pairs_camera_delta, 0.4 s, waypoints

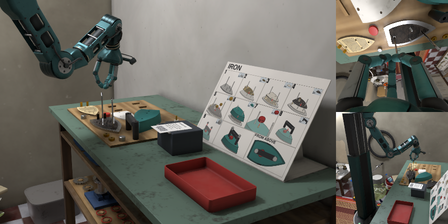R -251 -103 1459, -24 96 13, -18 9 -98, 1, tips 0 -11 149, 7 4 149, -7 4 149. Base. Camera 440, 1 -96 -26

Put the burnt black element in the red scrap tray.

position x=+0 y=+0 z=+0 grip=+12 thumb thumb_x=+0 thumb_y=-5 thumb_z=+4 index index_x=+7 index_y=+4 index_z=+4 middle middle_x=-6 middle_y=+4 middle_z=+4 | base forward=+0 left=+0 turn_left=+0.0
